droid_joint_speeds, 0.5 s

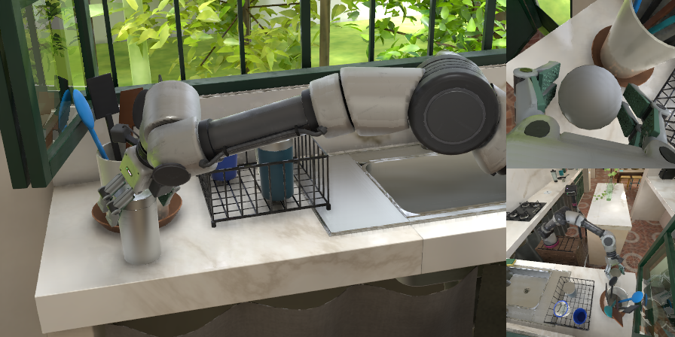R joints -70 47 60 -33 48 58, 693 651 106, 54 29 -79, 49 -87 1, 92. Camera -368 633 609, 90 -16 -40, -20 -98 -5

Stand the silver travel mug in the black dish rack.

[0.00, -0.01, 0.02, -0.01, -0.02, 0.02, 0.51]
